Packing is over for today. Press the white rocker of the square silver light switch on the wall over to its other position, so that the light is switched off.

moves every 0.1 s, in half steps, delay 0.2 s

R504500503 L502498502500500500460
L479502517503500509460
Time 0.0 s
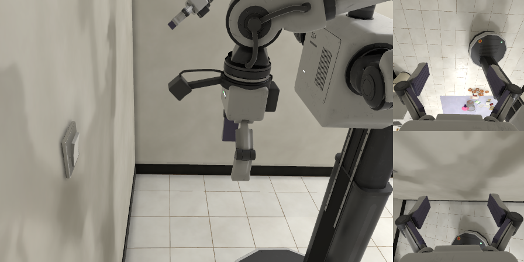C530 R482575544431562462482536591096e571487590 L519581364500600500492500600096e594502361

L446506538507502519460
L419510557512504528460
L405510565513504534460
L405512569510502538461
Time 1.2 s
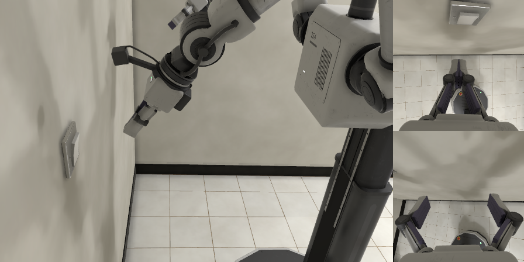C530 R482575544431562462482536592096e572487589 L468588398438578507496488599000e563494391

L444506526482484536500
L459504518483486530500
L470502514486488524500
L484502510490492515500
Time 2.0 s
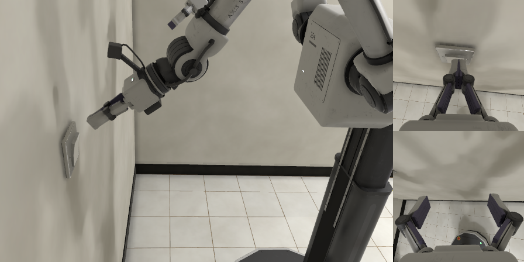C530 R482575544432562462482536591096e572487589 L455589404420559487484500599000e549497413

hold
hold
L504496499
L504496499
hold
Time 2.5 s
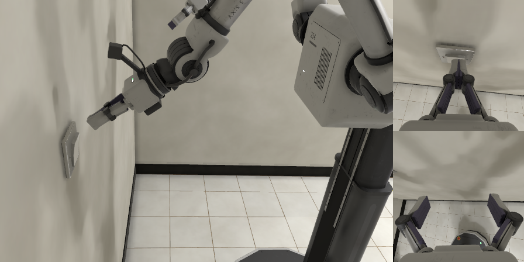C530 R482575544432562462482536591096e572487589 L455589404420559487484500599000e549497413

hold
L492534487
L483566477
L481564477
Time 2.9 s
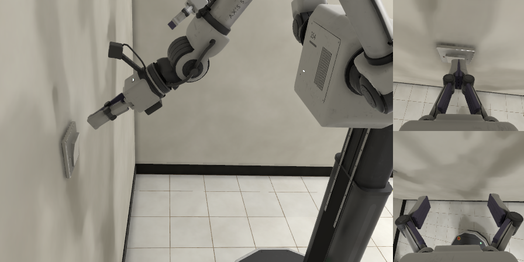C530 R482575544431562462482536591096e572487589 L454591403420559487484500599000e547498412

L482538485
L483514493
L484500498
L492496501
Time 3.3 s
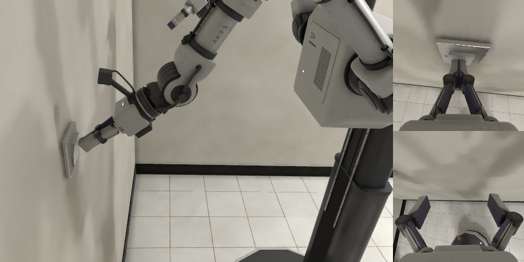C530 R481575543432562462482536591096e572487589 L449601400420559487484500599000e541506409

hold
hold
hold
hold
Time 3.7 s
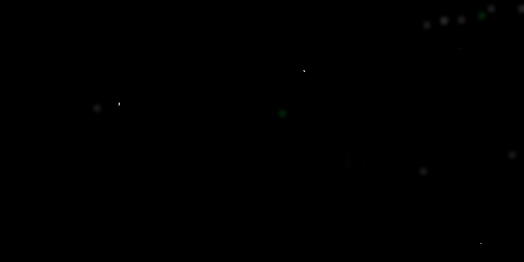C530 R482575544431562462482536591096e572487589 L448601400420559487484500599000e540506409

L518498501
L538496502500500500540
L558488503500500500540
L570482504500500500540
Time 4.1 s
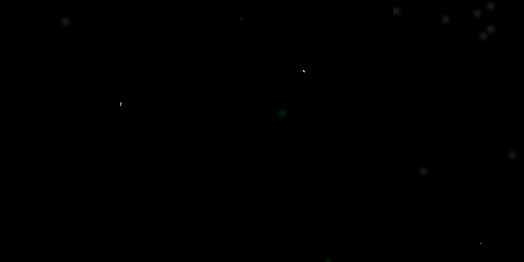C530 R482575544432562462482536591096e572487589 L451601400420559487485500599000e542505408

L574476505500500500540
L568472504500500500540
L552472502500500500540
L538478502500500500529
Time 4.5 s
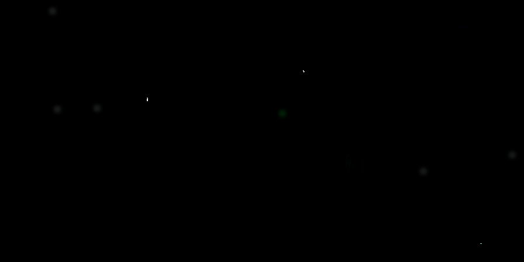C530 R482575544432562462482536591096e572487589 L465596401420558487485500599067e550497406

L522488499
hold
hold
L502498500
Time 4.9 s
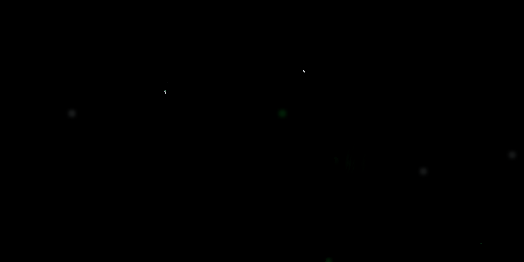C530 R482575544432562462482536591096e571487589 L470593401420558487485500599095e555494404

hold
hold
hold
L504498501
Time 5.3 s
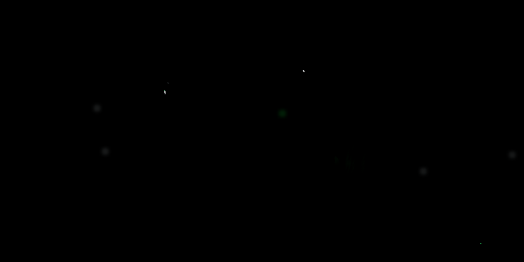C530 R482575544432562462482536591096e572487589 L470593401420558487485500599095e555494405

hold
hold
hold
hold
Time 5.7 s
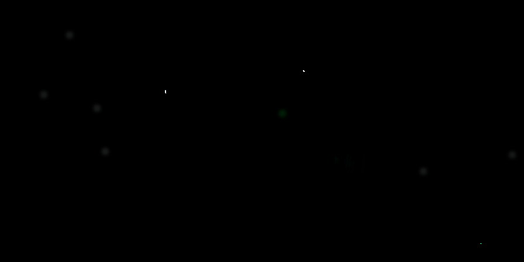C530 R482575544432562462482536591096e572487589 L470593402420558487485500599095e555494405

hold
hold
hold
hold
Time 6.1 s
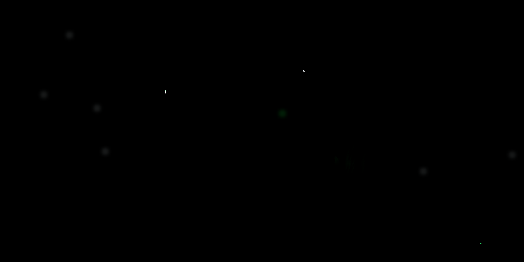C530 R482575544432562462482536591096e572487589 L470593402420558487485500599095e555494405

done
